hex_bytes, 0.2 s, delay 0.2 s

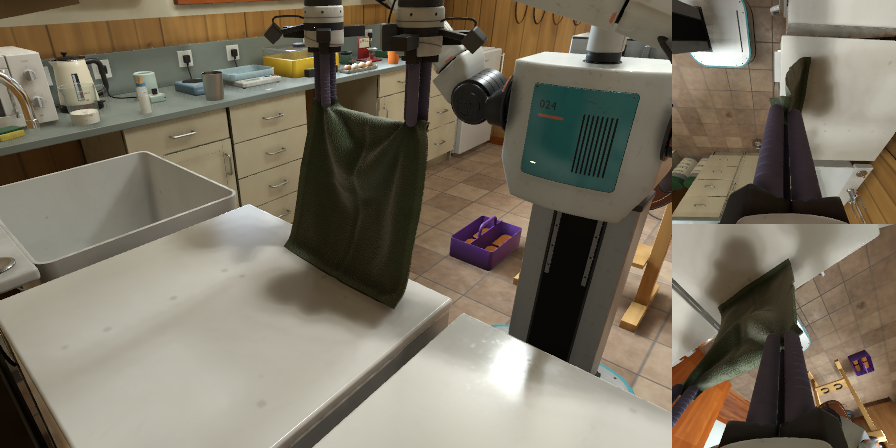R -23 182 846, 0 100 -1, -87 0 48, 9. L 119 182 709, 0 100 0, -48 0 -88, 9. Camera 488, -1 46 89, 100 2 0

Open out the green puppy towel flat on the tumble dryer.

6B27AD7CB8008007FFF7185B6A37D28008007FFF6E
